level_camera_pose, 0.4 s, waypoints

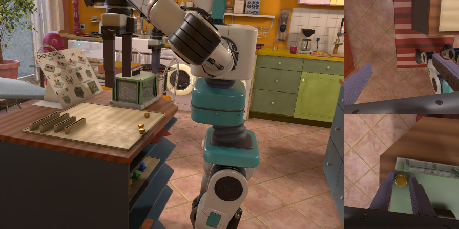R -74 325 1714, 0 100 0, -34 0 -94, 32. L -134 185 847, 0 100 0, 16 0 99, 128. Base. Camera 1356, 2 32 95, 100 -5 0
R482581679500600500466500406032 L466546462500600500516500599128 B500500500

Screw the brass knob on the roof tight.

R481581678500600500410500456026
